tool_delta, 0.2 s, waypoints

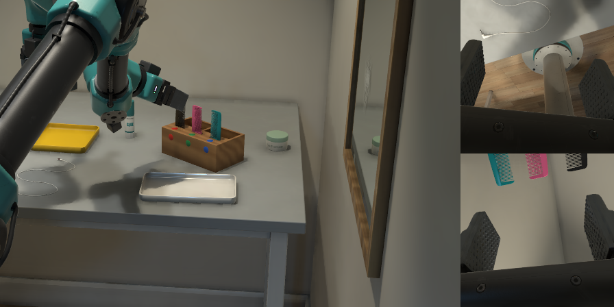R -123 515 1575, 57 49 66, -75 -2 67, 84. L -352 466 1503, 0 100 0, 83 0 -56, 94. Camera 693, 1 38 93, 100 -3 0

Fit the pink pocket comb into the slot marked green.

R496500494500501500510 L500500500
